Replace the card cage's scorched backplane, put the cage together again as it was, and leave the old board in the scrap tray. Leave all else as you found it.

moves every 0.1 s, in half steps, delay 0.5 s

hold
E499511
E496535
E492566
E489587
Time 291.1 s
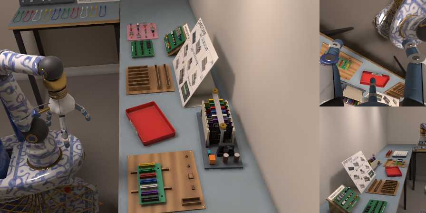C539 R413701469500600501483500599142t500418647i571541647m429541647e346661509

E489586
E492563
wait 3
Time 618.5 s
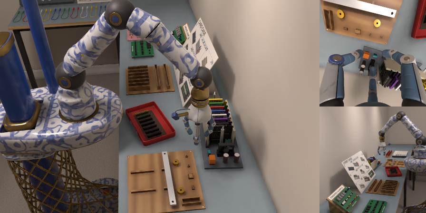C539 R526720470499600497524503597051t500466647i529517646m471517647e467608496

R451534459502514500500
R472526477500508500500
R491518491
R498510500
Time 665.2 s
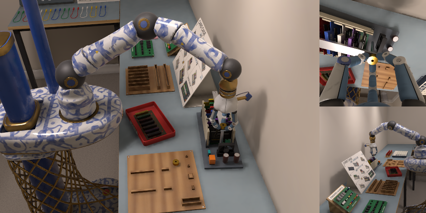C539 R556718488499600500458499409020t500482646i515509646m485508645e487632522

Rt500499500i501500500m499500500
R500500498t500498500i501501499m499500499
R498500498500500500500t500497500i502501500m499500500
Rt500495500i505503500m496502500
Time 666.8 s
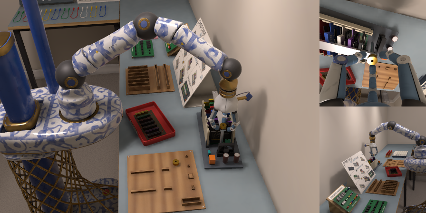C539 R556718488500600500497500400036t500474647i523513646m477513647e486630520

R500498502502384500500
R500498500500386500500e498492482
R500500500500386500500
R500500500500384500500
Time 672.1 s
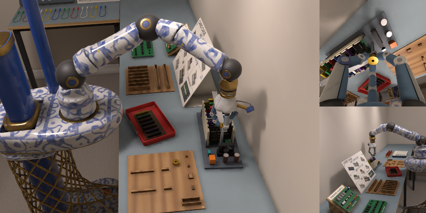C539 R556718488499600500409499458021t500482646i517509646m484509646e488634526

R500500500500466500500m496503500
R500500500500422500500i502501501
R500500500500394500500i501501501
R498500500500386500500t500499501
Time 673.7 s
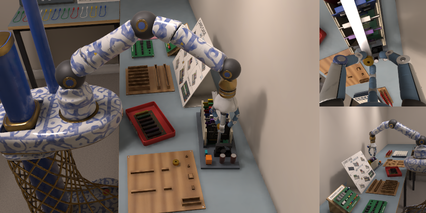C539 R556718488500600499582499442036t500474646i523513647m478513647e485626514

R502500500500386500500
R502498500500384500500t500504499i501498500
R498498500500384500500t500504499i502496500
R496500502500384500500t500504499i503496500
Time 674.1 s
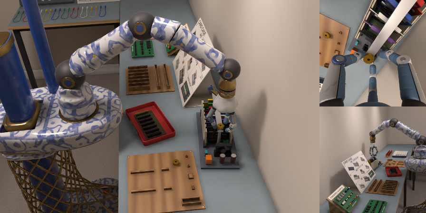C539 R556718488501600500598499522039t500471647i523513647m477513647e484624509

R500500502500384500500t500500499i502498500
R500500502500386500500t500499500
R500500500502386500500
R500500498502386500500i501499500m501499500
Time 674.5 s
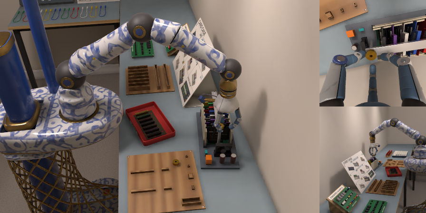C539 R556718488501600500550500587036t500474647i522515647m477514647e483624503

R502500498500416500500t500504500i500499500m504497500
R500500498500460500500
R500500498500488500500t500505500i500497499m505497500
Rt500504500m505497500
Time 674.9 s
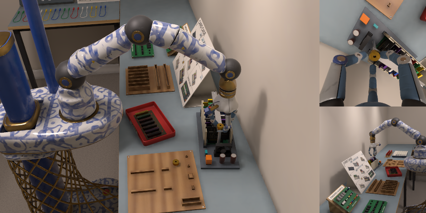C539 R556718488500600501470500595037t500474646i523515647m477514647e482624497

Rt500502500m502499499
Rt500502499i494493498m504498498
Rt500506497i488490495m509495495
R500500500500504500500t500511495i482486492m515492492
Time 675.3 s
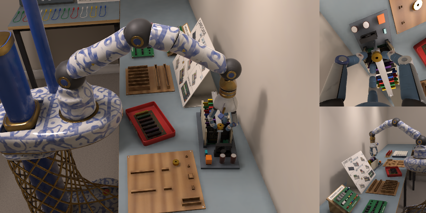C539 R556718488500600501436499576033t500478646i524518647m481511647e482624494

R502500500500512500500t500511494i480485490m515492491
R504500498500534500500m511494493
R504498498498572500500i481486490
R504498498498602500500i480487490
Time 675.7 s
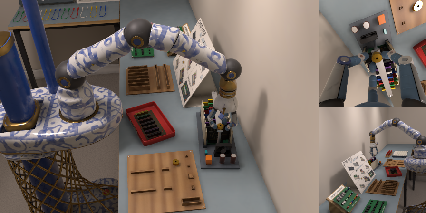C539 R556718488500600501436499576025t500483645i523517647m487508645e482624494

R502498500500614498500m509496495
R502498502500616498500i479490490m508497495e503496534
R502498502500616500500i479492490
R504500504500616500500t500509496i476496490m508498496
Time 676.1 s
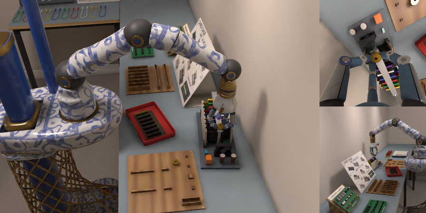C539 R556718488499600500457499590016t500488642i522515646m492504642e482624496

R501500506498616500500i480495491m507500496
R503500510498616500500
R505500512500616500500i484493493
R507500513500616498500
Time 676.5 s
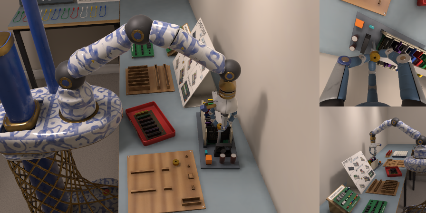C539 R556718487500600500535500594016t500485643i523511646m492502641e483624502

R507500515500616498500i486490492m510500495
R509500517500602498500
R504502504500458500500 B500500500
R506502503
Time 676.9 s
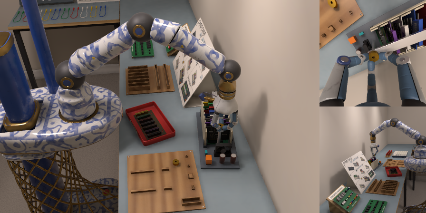C539 R555718486500600499592501538016t500482645i518512645m491500641e484624507

hold
Rt500510495i488487492
hold
R502500502t500505498i494493497m505500498
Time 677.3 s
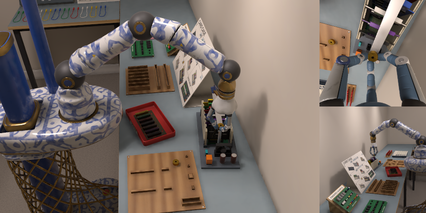C539 R555718486499600499600501499016t500482645i515513644m490499642e484625509

Rt500500501i499500500m500499500
R502498500t500499500i501500500m499500500
Rt500499500i501501500m499501500
R500500500t500499499m499502500
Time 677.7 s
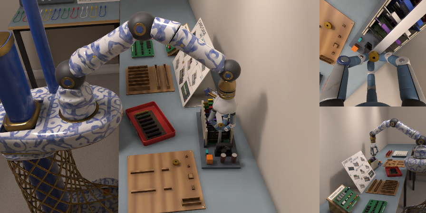C539 R555718486499600499598501518016t500483644i516514644m491500641e484625508

hold
Ri500500499
R498498504t500499500i501500500m499501500
R495494512502500500500i501500500m499500500
R493494513
R495496510502500498500i499499500
Ri498499500m503499498
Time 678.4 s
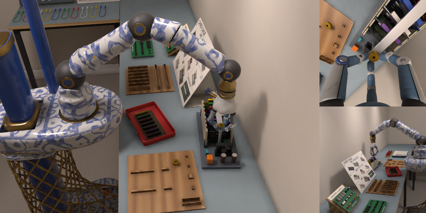C539 R555718486499600499599501517021t500480645i518515645m489501642e484624508

Ri497498500m505498498
R500500502m506498497
Rt500501502i502496502m498508503
Ri501496502
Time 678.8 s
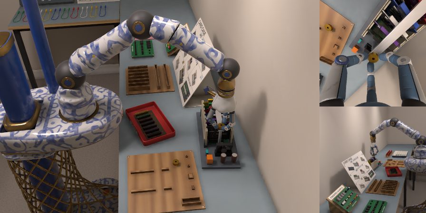C539 R554717488500600500599500517025t500479645i518515645m484503644e483623509

Rt500502501i504499501
Rt500502499i498498499m503500500
Rt500507497i491494496m510495496
Rt500511494i486491492m515492492
Rt500510496i488493494m511494494
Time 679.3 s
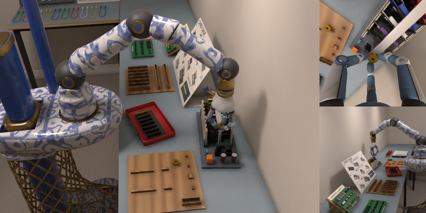C539 R554717488500600500599500517024t500479646i518512646m483506645e482623509

Rt500509496
hold
hold
hold
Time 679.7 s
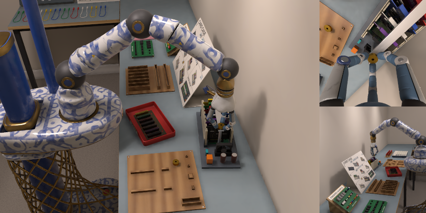C539 R554718488500600500599500517020t500481646i517510645m485508645e482623509

hold
R500496498
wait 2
R500498498500508500500t500510495i487492493m512492493
R500498498500518500500
R500498498500528500500t500511495i486492493m513492493
R500498500500534500500t500512494i484492491m513491492
R498498500500538500500
R498498500500540500500
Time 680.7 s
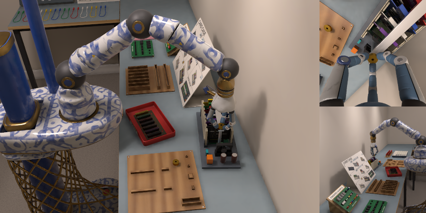C539 R554718488500600500599500515020t500482646i517509645m486508645e483623509

R500498500500540500500
R500498500500540500500
R500498500500540500500
R498498500500540500500t500510496i487495494m510492494
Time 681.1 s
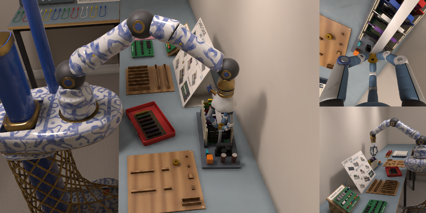C539 R554718488500600500600500492020t500482645i517509645m486508645e483623510

R500498500500540500500t500509496i488496495m508492495
R500498500500540500500
R500498500500540500500
R500498498500540500500
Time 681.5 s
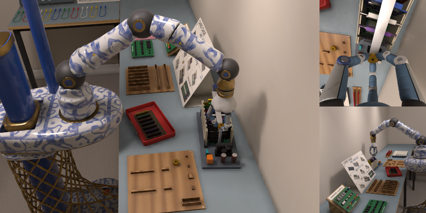C539 R554718488500600500593500464020t500482645i517509645m486508645e483624512

R500498500498540500500
R500498500498540500500
R500498500500540500500
R500498498500540500500i487495494m510491494
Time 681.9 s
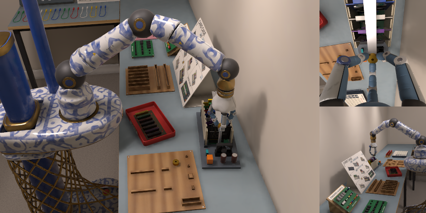C539 R554718488500600501579500438020t500481646i516509645m486508645e484624514

R500498500500540500500t500511495i485494493m511490493
R500498500500538500500t500513493i483493491m513489491
R500498500500530500500t500514493i483492491m513488491e503506514
R500498500500520500500
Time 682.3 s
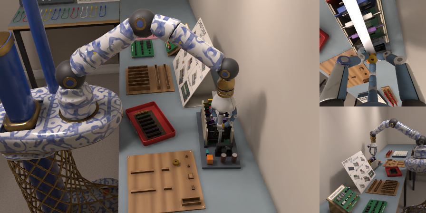C539 R554718488500600500558500419020t500481646i517509645m486508645e484625516

R500498500500514500500m512487491
R500498500500514500500
R500498500500514500500
R500498500500514500500
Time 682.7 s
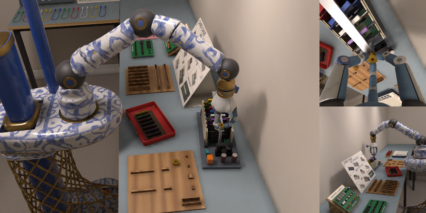C539 R554718488500600500535500406019t500481645i516508645m487509645e484626518

R500498500500514500500i482494490m511486491
R500498500498514500500
R500500500500498500500
hold
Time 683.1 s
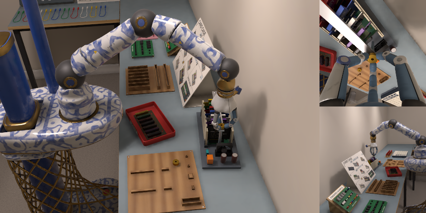C539 R554718488500600500526500403019t500481645i516508645m487509645e485627518

Ri483494491m510485491
hold
hold
R500498500t500511495i487495494m508489494
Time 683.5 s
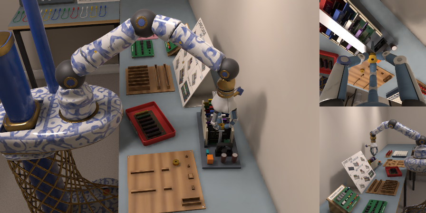C539 R554718488500600500520500402019t500481645i516508645m487509645e485627519

R500496500t500504498i495498498m503496498
Rt500499500i501500500m499500500
Rt500499500i501501500m499500500
Rt500499500i501501500m498500500
Rt500499500i501501500m499500500
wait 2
R498500500
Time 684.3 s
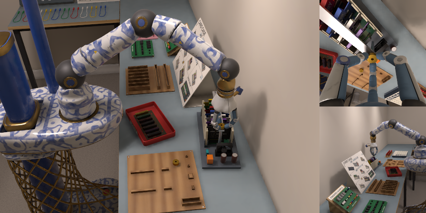C539 R554717488500600500522500402022t500479646i517509645m486509645e485627519

R498502502
Rt500499500m497501500
R500500500i501501500m497502500
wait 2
Rt500499501i501501501m498501501
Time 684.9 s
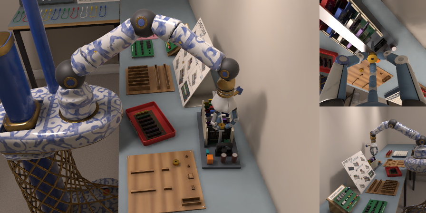C539 R554717488500600500522500402025t500478646i519510645m484509645e485627519

R500496500t500497501i502502501m497502501
R500482500t500497500i503502501m497501501
R500466500500498500500
R494456499500484500500t500499500m498501500
R490454497500470500500
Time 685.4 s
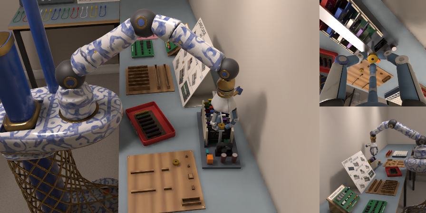C539 R554717488500600500522500402029t500477646i520511646m481511646e485627519

R483464492500462500500
R479478492500460500500
R475488490500460500500
R473494490500462500500
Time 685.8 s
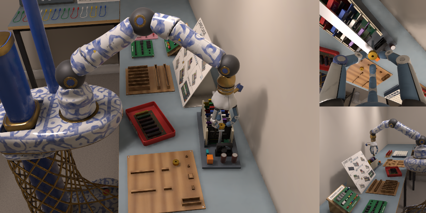C539 R554712488500600500526500403035t500474646i522513647m478513646e483624518

R471500489500462502500
R469502489500460502500
R469506487500460500500
R467510487500462500500
